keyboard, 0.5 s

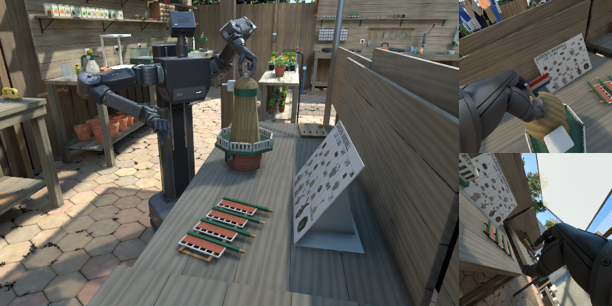R -255 411 1154, 21 66 -72, 57 -68 -46, 28, tips 12 11 104, 13 68 105, 5 36 62, -8 34 55, -18 33 50. L 70 175 1287, -13 92 -36, -96 -2 29, 16, tips 13 -19 104, 13 -58 105, 5 -37 61, -9 -35 53, -18 -32 48. Base. Camera 582, 0 38 93, 100 0 0

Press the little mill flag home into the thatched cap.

R> x1 L> d2 r14 w4 ring 0 0 1 little 0 0 1
